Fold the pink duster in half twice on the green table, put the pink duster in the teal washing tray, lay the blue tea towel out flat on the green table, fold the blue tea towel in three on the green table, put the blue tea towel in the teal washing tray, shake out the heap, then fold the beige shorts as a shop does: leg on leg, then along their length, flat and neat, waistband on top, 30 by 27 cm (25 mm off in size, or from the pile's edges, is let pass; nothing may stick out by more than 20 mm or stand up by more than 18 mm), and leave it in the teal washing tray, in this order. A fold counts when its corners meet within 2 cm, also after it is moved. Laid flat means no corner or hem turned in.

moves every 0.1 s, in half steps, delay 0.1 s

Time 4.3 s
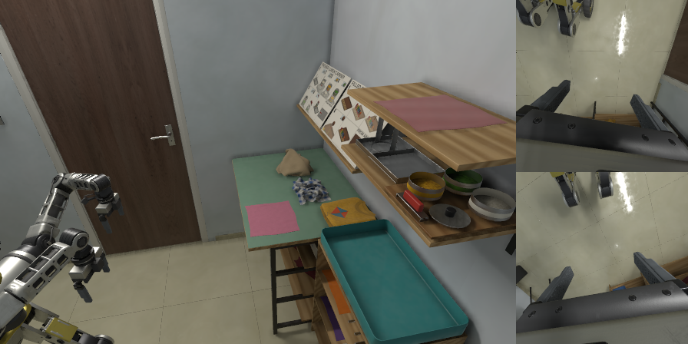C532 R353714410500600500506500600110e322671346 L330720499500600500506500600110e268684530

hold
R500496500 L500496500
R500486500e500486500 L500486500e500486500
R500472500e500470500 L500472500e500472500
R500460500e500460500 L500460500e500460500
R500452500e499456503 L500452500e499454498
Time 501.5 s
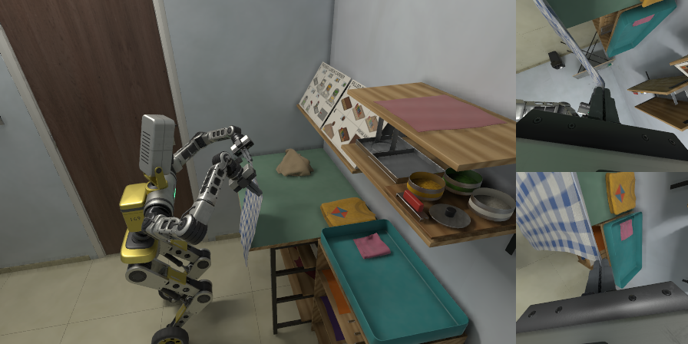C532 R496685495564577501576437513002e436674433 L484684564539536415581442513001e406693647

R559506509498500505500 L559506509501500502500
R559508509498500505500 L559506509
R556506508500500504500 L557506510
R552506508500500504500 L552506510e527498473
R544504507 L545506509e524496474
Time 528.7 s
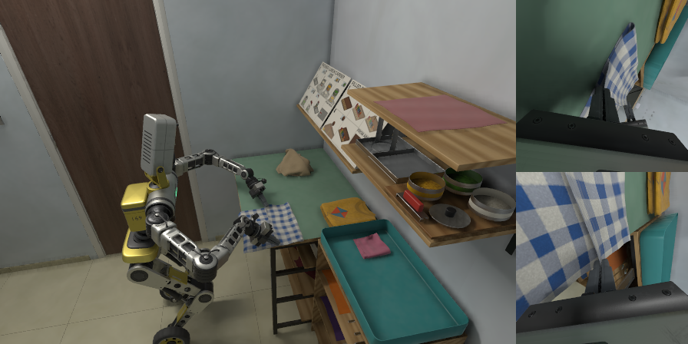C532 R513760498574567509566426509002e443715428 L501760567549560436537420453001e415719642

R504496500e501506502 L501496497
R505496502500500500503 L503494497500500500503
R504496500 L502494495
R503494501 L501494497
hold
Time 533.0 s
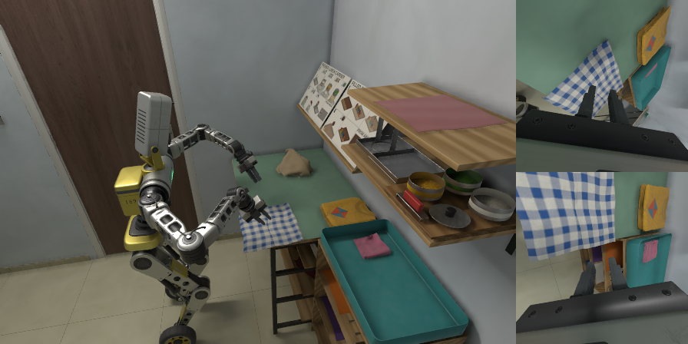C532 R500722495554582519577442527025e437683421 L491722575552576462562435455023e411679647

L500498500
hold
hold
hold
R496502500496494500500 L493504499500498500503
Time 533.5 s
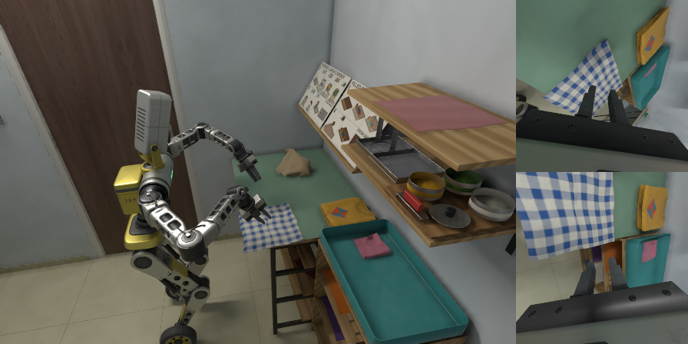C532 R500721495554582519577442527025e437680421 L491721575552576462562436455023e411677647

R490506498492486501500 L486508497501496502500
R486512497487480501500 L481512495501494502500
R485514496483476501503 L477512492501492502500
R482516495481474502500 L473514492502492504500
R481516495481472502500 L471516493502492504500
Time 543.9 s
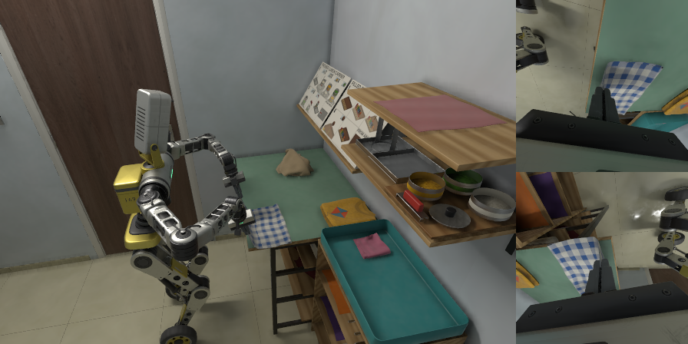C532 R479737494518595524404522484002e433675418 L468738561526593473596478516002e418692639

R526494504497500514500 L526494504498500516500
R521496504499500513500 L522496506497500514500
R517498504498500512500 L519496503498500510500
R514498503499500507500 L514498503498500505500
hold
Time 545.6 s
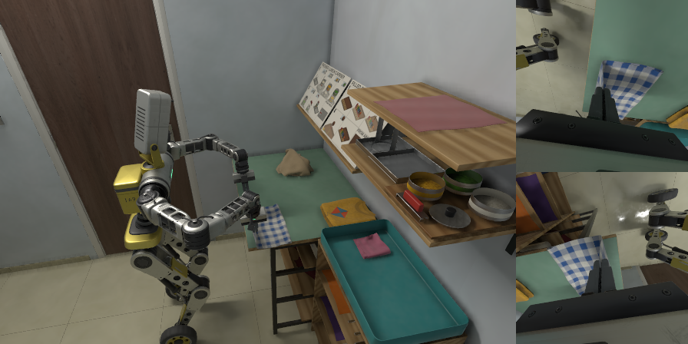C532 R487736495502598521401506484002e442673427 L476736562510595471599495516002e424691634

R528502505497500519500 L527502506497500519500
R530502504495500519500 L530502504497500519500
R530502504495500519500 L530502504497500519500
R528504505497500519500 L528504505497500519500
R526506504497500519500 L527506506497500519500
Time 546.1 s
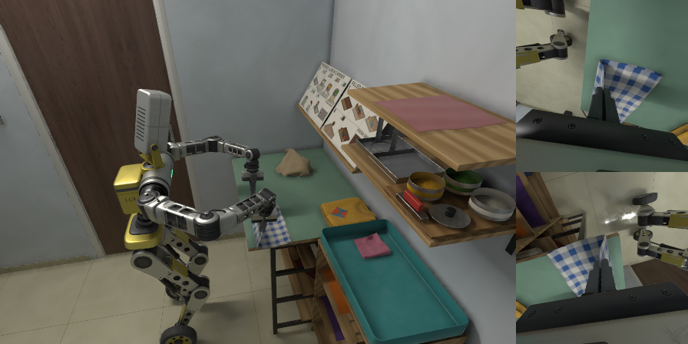C532 R494737496485597518402488484002e450674437 L483737564493594468598512516002e430691625

R523508503497500514500 L523506503498500516500
R517506504498500512500 L518506501498500512500
R512504503499500507500 L512504502499500507500
R507502501498500505500
L503500501
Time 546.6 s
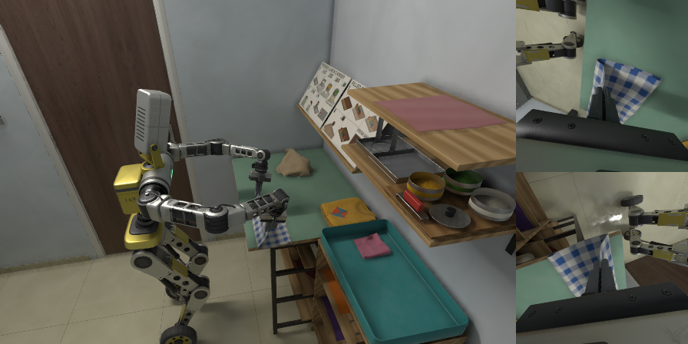C532 R500738497472595517404475484002e456676448 L489738564481592466595526516002e435691616

R500500500500500500500
hold
hold
hold
R497500499 L497500499 B501500500
R493500499 L495500498 B503500500
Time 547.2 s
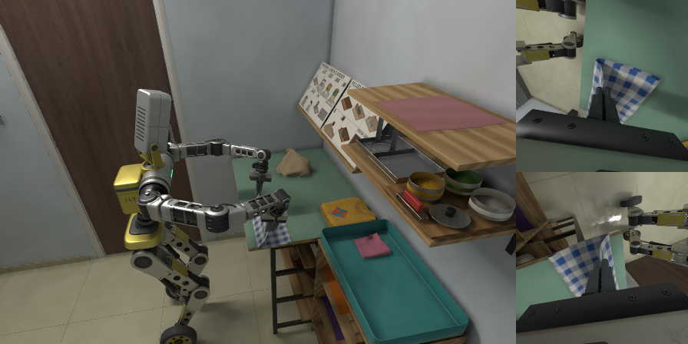C532 R500738497472595516405474484002e456677449 L489738565481592466595526516002e435690616

R493500499 L493502499 B504500500
R491500500 L491502500 B505500500
R488498498e496494491 L488500498 B506500500
R488498497e496488491 L486500497 B507500500
R485500496e494494487 L486500497 B507500500
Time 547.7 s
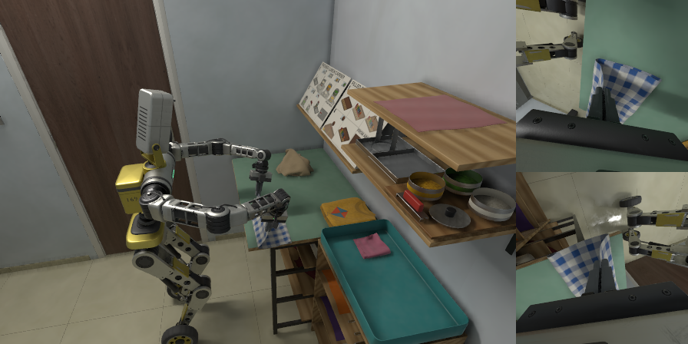C532 R500738497472595516405474484002e457676447 L489738564481592466595525516002e436691618

R481500497 L484500498 B508500500
R481500497 L481500497e492494517 B510500500
R481500497 L479500496e492496517 B511500500
R479500496 L478500494499500503500 B512500500
R474500496 L474500496 B512500500
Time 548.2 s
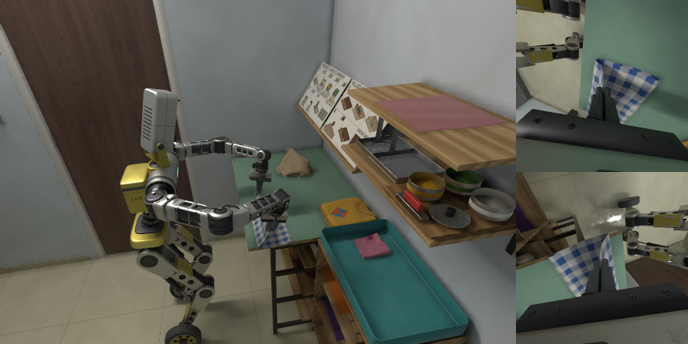C532 R500738497472595516405474484002e460675444 L489738564481592466595525516002e439691623

R474500496 L474500496 B513500500
R473500494 L474500496 B514500500
R472500495 L472500497 B514500501
R470500496 L470500496 B515500501
R469500494 L469498494 B515500500
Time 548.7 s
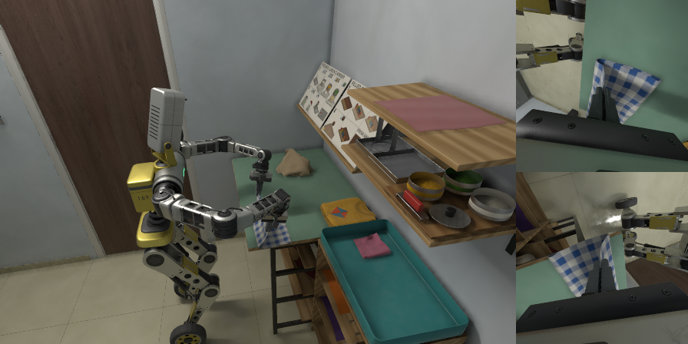C532 R500738497472595516405474484002e464675439 L489738565480592465595526516002e443692629

R469500494 L471500493 B516500500
R469500494e484496479 L469500494 B516500500
R467500495e485494480 L467500495500500500500 B517500500
R467500495e486496482 L467500495 B517500500
R469500494e486500482 L467500495 B517500500
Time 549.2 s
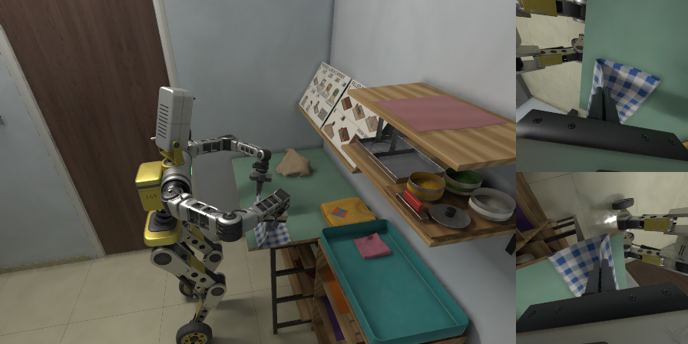C532 R500738497472595516405474484002e469674435 L489738565481592465595526516002e449693635

R467500495e482498479 L467500495 B517500500
R466500493 L467500495 B517500500
R467500495 L467500495e489496514 B516500500
R467500495 L467500495 B516500500
R467500495 L467500495 B516500500
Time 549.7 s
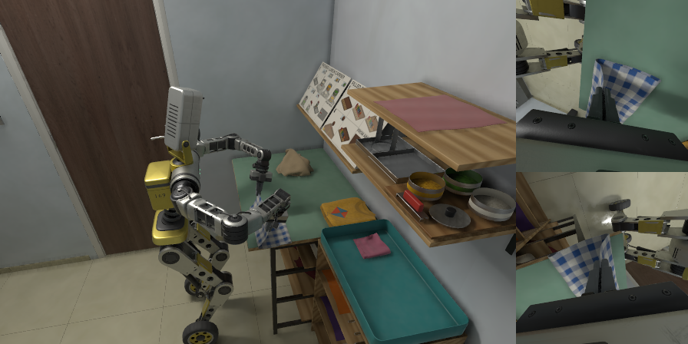C532 R500738497472595516405474484002e473674431 L489738565481592465595526516002e455693640

R469502494 L469502494 B516500500
R469500494 L469500494 B516500501
R469500494 L470500496 B516500501
R472500495 L472500497 B515500500
R474500496 L473500494 B514500500
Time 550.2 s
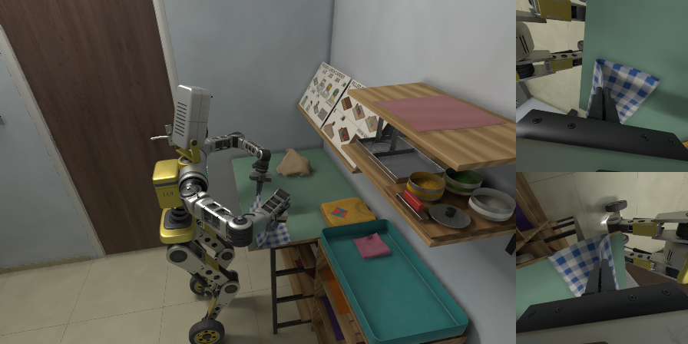C532 R500738498472595516405474484002e478674428 L489738565481592465595526516002e461694644

R474500496 L473500494 B513500500
R474500496 L476500495 B512500500
R476500495 L477500497 B512500500
R479500496 L479500496 B511500500
R481500497 L481500497 B510500500
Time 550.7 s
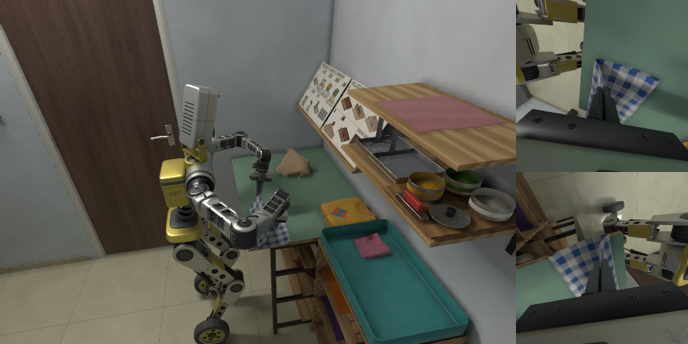C532 R500738498472595516405474484002e481675426 L489738565481592465595526516002e466694647

R481500497 L481500497 B509500500
R483498496 L483500496 B508500500
R486500497 L486500497 B507500500
R488500498 L488500498 B507500500
R490500498 L490500498 B506500500
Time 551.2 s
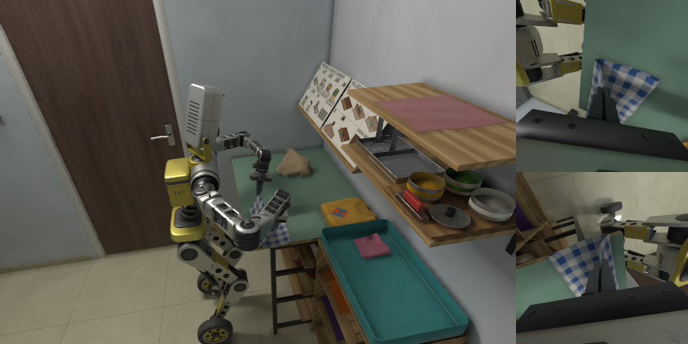C532 R500738498472595516405474484002e483675425 L489738565481592465595526516002e469695649

R495500498 L493500499 B504500500
R495500498 L496500500 B502500500
L496500500
B501500500
hold
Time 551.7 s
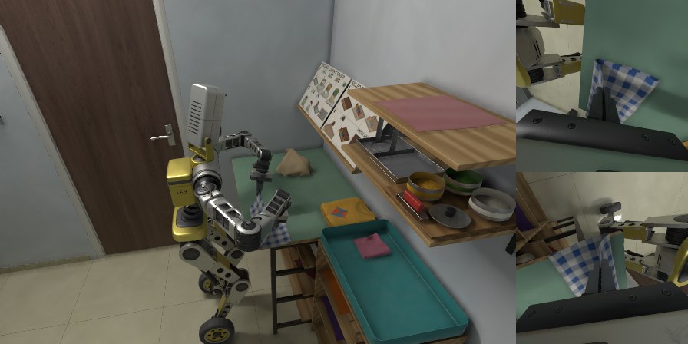C532 R501738498472595516405474484002e484675425 L489738565480592465595526516002e471695650

R500500500
hold
hold
hold
hold
R504504500499500503500 L504502500499500503500
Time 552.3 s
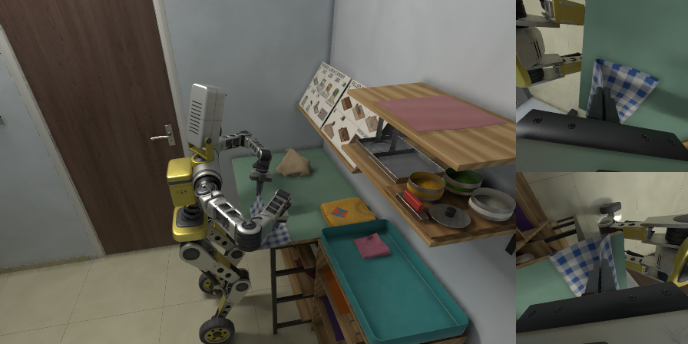C532 R501738498472595516405474484002e484676425 L489738565480592465595526516002e471695650

R512506502499500507500 L512506502499500507500
R517510504500500509500 L517510504498500510500
R518512505500500509500 L519512505498500512500
R519514505498500510500 L521514504499500513500
R521516504497500512500 L523516503497500514500
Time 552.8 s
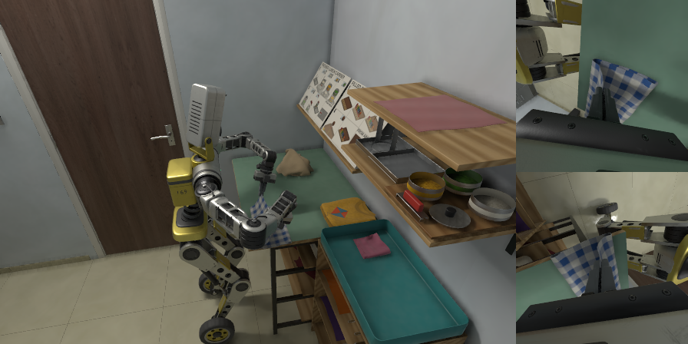C532 R504741498466593515407468484002e488676428 L493741566473589464593534516002e472696648

R523518503497500514500 L523518503497500514500
R524518505498502512500 L523518503497500514500
R521518504500500509500 L523518503498500512500
R521520504499500507500 L521518504498500510500
R521520504499500507500 L520520506498500510500
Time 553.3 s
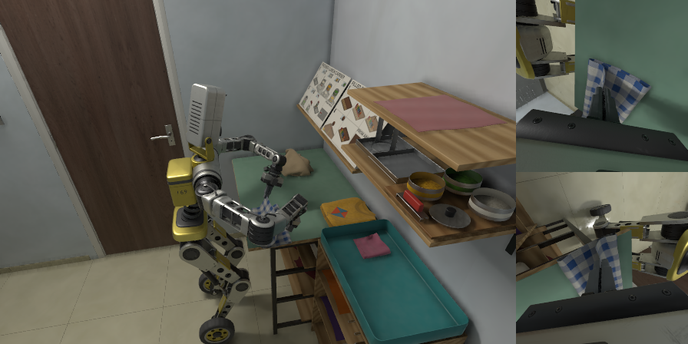C532 R511745499456589514411458485002e495678434 L500745567462584462588546515002e475699644

R521520504499500507500 L521522504498500510500
R519522505499500507500 L521522504500500509500
R519522505499500507500 L519522505500500509500
R519522505499500507500 L519522505500500509500
R521522504499500507500 L519522503500500509500
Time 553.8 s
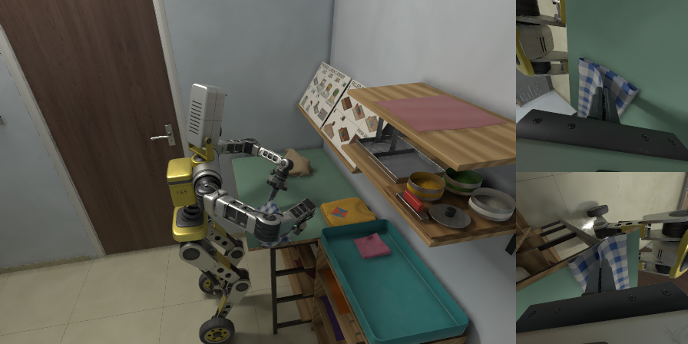C532 R516751501450585513414451486002e500681440 L505751568454580461583554514002e478703639

R519524505498500505500 L519522505499500507500
R519522505498500505500 L519524505499500507500
R517520504500500504500e514506522 L517522504499500507500
R514518503500500504500 L514518503
R512514502 L510514502499500503500
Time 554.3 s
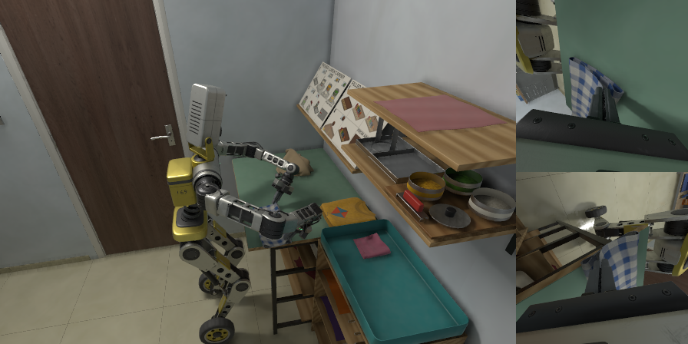C532 R522757502445583512416447486002e505685446 L510757569449576460579560513002e481706634

R507512501 L507512501
L504506500501500502500
hold
hold
hold
R498498501501500502510 L498498501500500500506
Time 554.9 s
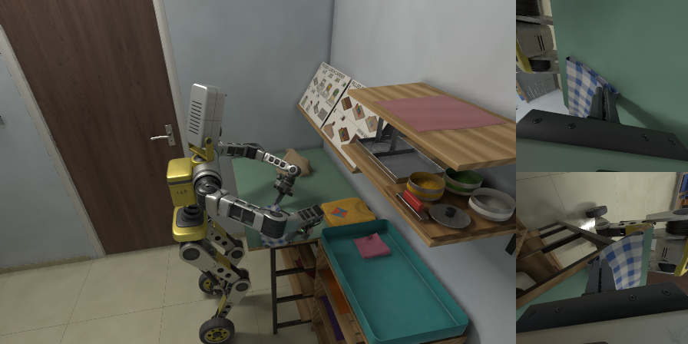C532 R523759502445582512417446486002e506686449 L512759569447575460578561513002e482707631

R496496500501500502512 L496496500500500500512
R493496499 L495494498
R495496498 L495496498
R497498499
hold
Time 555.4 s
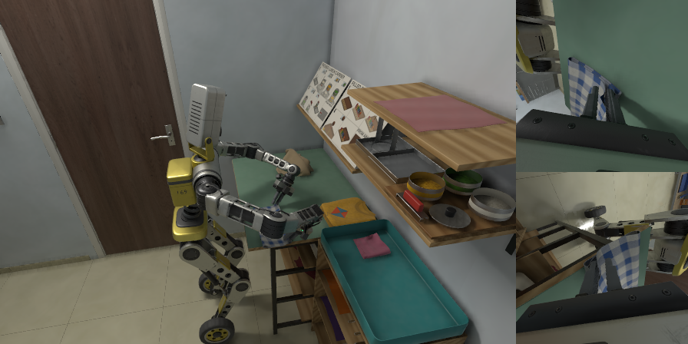C532 R522759502444582512417446486014e505686448 L511758569447575460578561513014e481706632

hold
R503500501497500499500 L505500502
R510500502497498497500 L510500502
R514500503498498494500 L515498504
R517498504497498493500 L518498505
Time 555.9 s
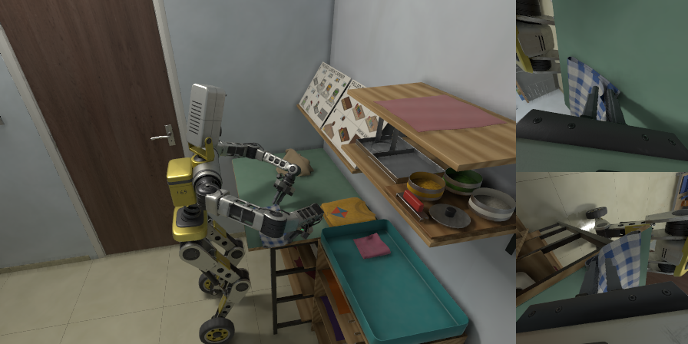C532 R523758502445583510417447486014e506686449 L512758569447575460578561513014e482706632

R520496502493496490500 L520498506
R523494503493496488500 L522498506
R519490503496496486500 L520494506500500496500
R514486503499498487500 L518488507500500491500e503480507
R511482500502500488500 L514482507502500488500e501480513
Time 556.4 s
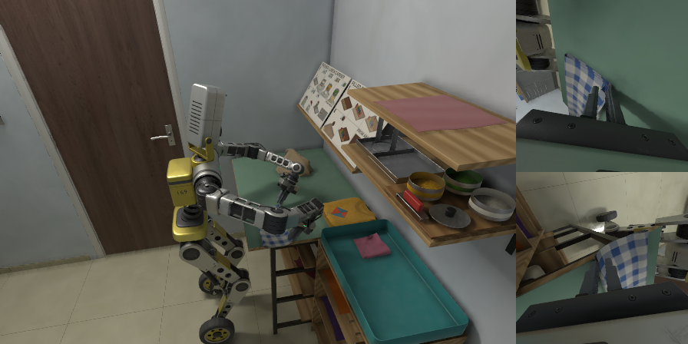C532 R528757503454589505412455486014e507683451 L517757571449576460579560513014e484705629

R509480500502500490500 L511480504502500490500
R506480499500500491500 L508480503502500490500
R506480499500500491500 L506480504501500493500
R504482498501500493500 L504480505501500493500
R502484499500500496500 L503482503
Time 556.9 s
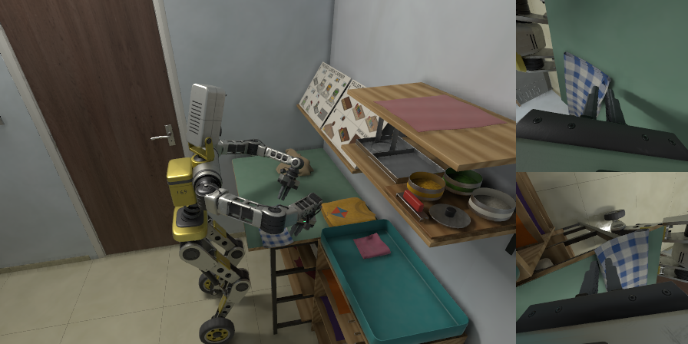C532 R530751503462592506408463485014e506680448 L520752572456581461584553514014e484701632

R502486499501500497500 L503486501500500496500
R502490499501500497500 L500490500
L500494500
hold
hold
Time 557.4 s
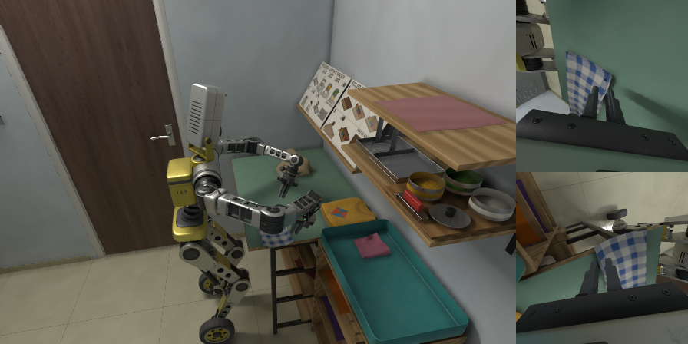C532 R530749503465593507407466485014e505678446 L520749573458582462585550514014e483699633

hold
R498498496499506498500 L497502497502498499500
R496496495501514497503e489490485 L494502496504496498497
R494496492502522495500 L491502495504494498500
R495494489501528493500 L491500495506494499500
R494494485501532493500 L491502493508494499500
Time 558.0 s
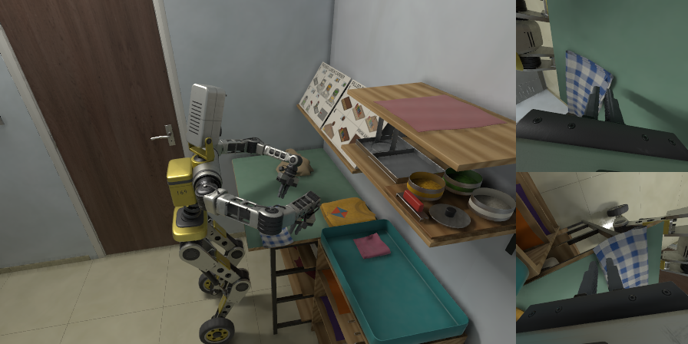C532 R530748502468594510405468494017e502677443 L519749572460583462585549517011e483699634

R494496485501534493503 L490502491508494499500
R492496486501534493500 L490504491506494499500
R494498485501534493500 L491504493507492497497
R494498487501536493500 L489504496507492497500
R494498485500536491504 L491504493508494499500
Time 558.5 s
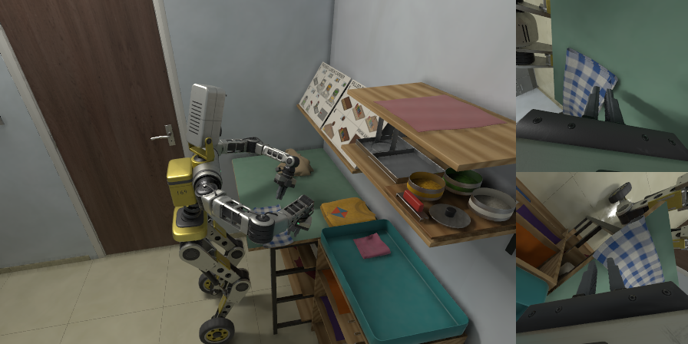C532 R528747498479596520406475524020e494677433 L517750570463587466585546526011e482699636

R494500485500534491500 L491504493508494499500
R494502485502532495500 L491504493508492499500
R494500487506532498500e472498480 L491504495506492499500
R493500488507530501504 L492504492506492499500
R490500487512528508500 L491506493506492499503
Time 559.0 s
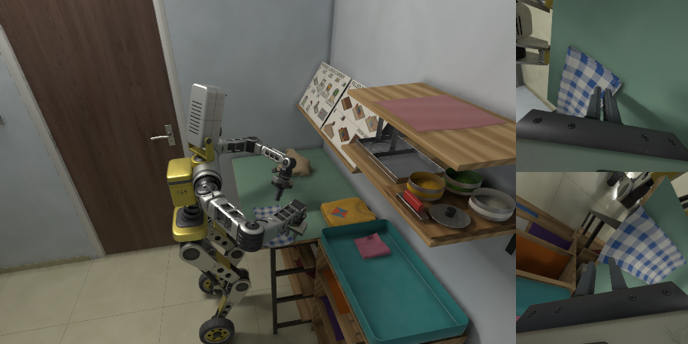C532 R526747494493596526418479553024e485677425 L514751568467589470583543535006e482698636

R490504487519526514500 L491508493507492501503
R493506488521524517500 L491508493507490501497
R491508489521522517503 L491508493507490501491
R492508491521522517500 L491508493507490501500
R492510491521524517500 L491508493507492501500
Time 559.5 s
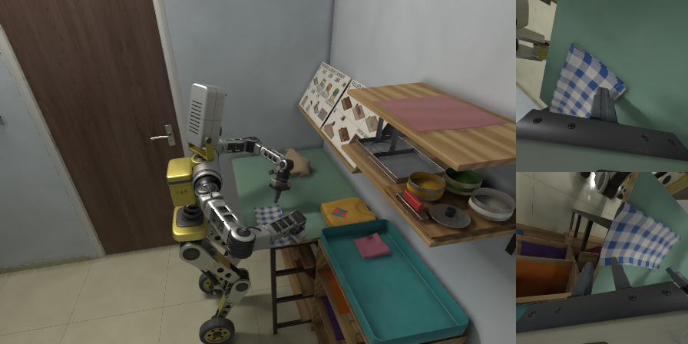C532 R524748491490589543436461566031e477679421 L511753566469591473580540545000e482699636

R492512491520524515500 L493510494507492501500e504494498
R490512491520524515504 L494510496507490501500
R491512493521522517500 L497510497504490500500
R490514498522520516503 L499510498504492500500
R488516498525518517500 L501514502
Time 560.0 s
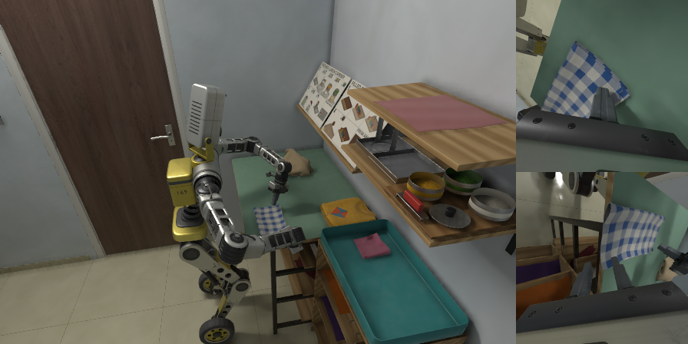C532 R521751488488577562459439568035e471682418 L510755565470592476575538554000e482698635

R488518498526514519500 L502516504
R488520498527512521500 L504518505
R487522501528510519506 L505516507
R487524501529510518500 L507510506
R489522505529508518500 L508506509
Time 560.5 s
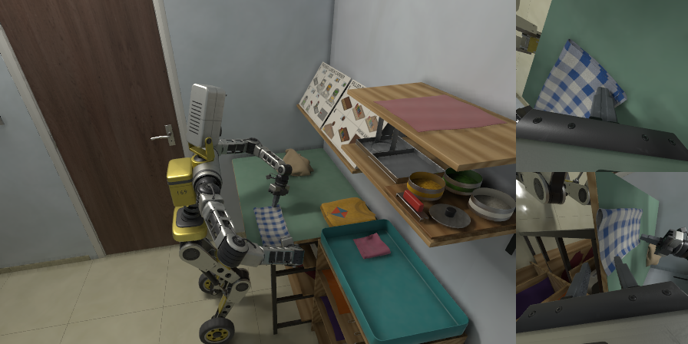C532 R518756488486557581481418554044e471685418 L510760566470593477574538556000e482700635

R492520508523506514500e511534510 L512504512
R493516509520504511500e499542507 L513502516
R492514512518502507500e492546506 L515502515
R494514516515502504503e494544507 L515504515
R495510513510502502500e495526504 L512504512
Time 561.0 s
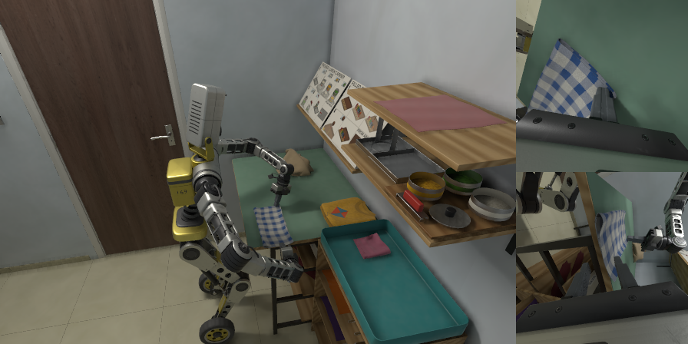C532 R516761490484535592494406535044e473695420 L513761569470593477574538556000e482700635

Re496512502
hold
hold
L500500500
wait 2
L503484501
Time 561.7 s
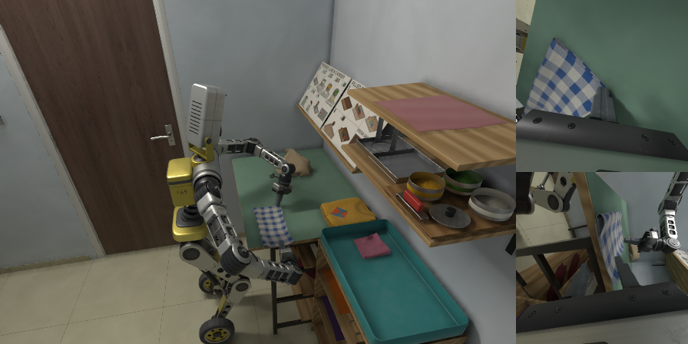C532 R515763492485531594495405531047e472699421 L515761571470593477574537556000e482700635

L502468506502502499500
L498452512507506491500
L495442518512512482500
L484438522515514478500
L476444526515514478500
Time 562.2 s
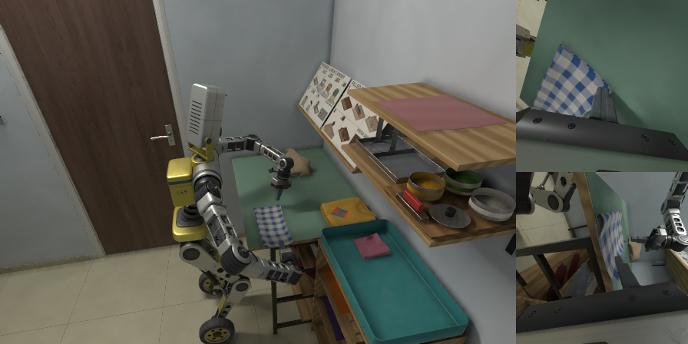C532 R515763492485531594495405531047e472699421 L515752573476596483579529554000e482694638

L476460521511512484500
L480476515507508491500
L490488507
hold
hold
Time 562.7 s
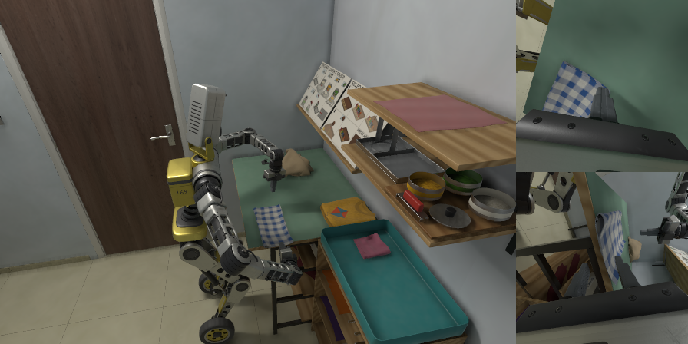C532 R515763492485531594495405531047e472699421 L510742578488599493586514549000e479688644

L500502500
hold
hold
R498500505501500502497
R498500510501500502495
R496500515
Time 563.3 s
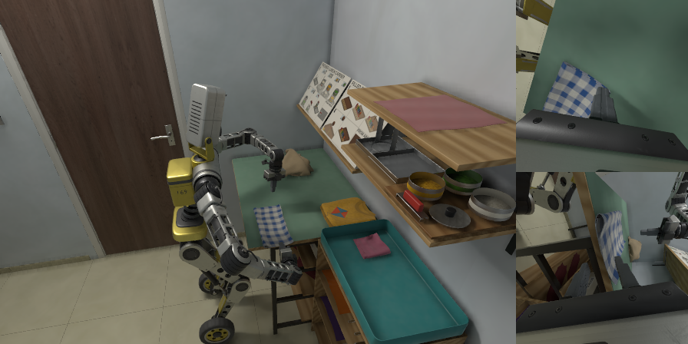C532 R515763492485531594495405531044e472699421 L510742578488599493586514549000e479688644

R496498517500500500497e496506500
R495498519e494510501
R494500522500500500496e496508502
R494500522e496510502
R494498522500500500476
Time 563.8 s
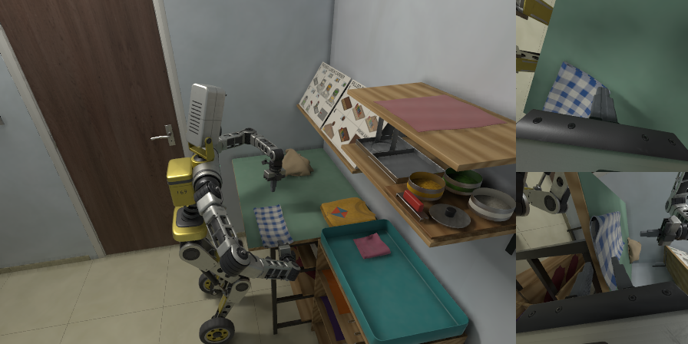C532 R514762497485531594496405531035e471700421 L510742578488599493586514549000e479688644

R495498513
R498498505500500500489
R500502500
R502506499e496510502
hold
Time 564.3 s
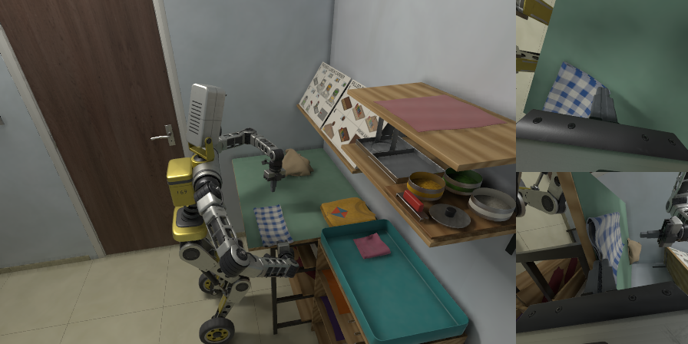C532 R513762500485531594496405531004e471701421 L510742578488599493586514549000e479688644

hold
R499502498499500498500
hold
hold
R500494500493500499500
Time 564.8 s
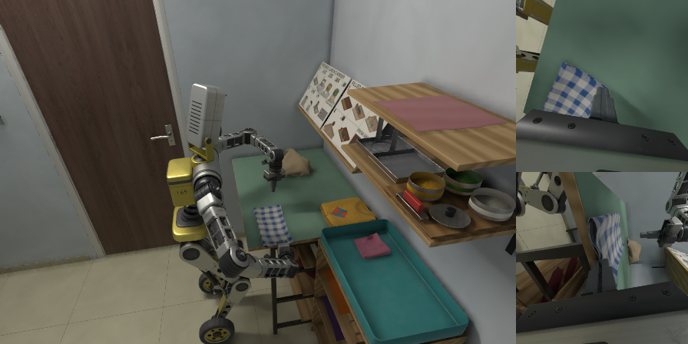C532 R513762500485530594495405530004e470703421 L510742578488599493586514549000e479688644

R500482500488500498500
R500472500484500498500
R501464502481500497500
R500458504479500496500
R499454507481500495500
